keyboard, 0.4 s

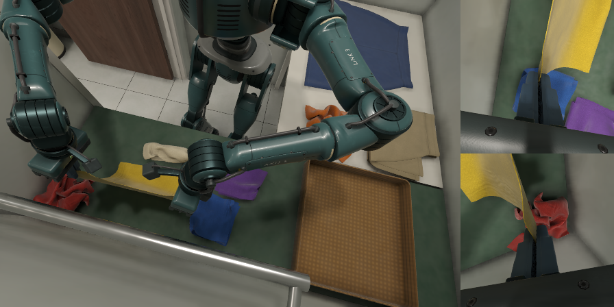R -367 526 143, -29 94 -19, -23 -26 -94, 2. L -95 526 79, -35 92 -16, 24 25 94, 2. Base. Camera 1530, 4 93 36, 100 -5 0

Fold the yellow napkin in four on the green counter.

R> d9 r37 w32 i4 e1 j2 x1 L> d7 r38 w31 i4 l1 x2
